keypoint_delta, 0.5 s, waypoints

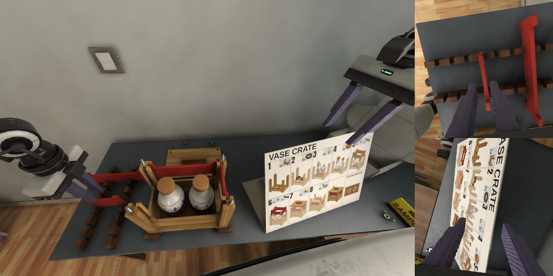R 354 252 272, 0 100 0, -27 0 96, 60. L -366 447 183, 0 100 0, -7 0 100, 22. Base. Head -12 46. Camera 579, 0 72 69, 100 0 0

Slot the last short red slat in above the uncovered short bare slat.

R501500500 L501557500499500501500501501
